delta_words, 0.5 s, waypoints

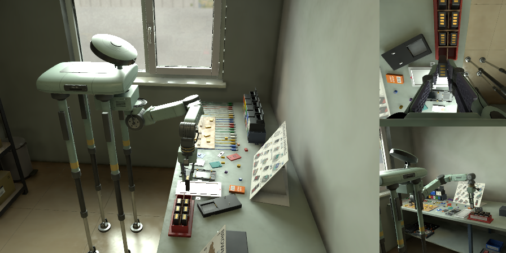R -9 865 1176, -1 100 1, -100 -1 8, 19. Base. Camera 1809, 0 46 89, 100 0 0

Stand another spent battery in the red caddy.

R left 1 down 9 near 13 tipaway 0 close 4 B500500500
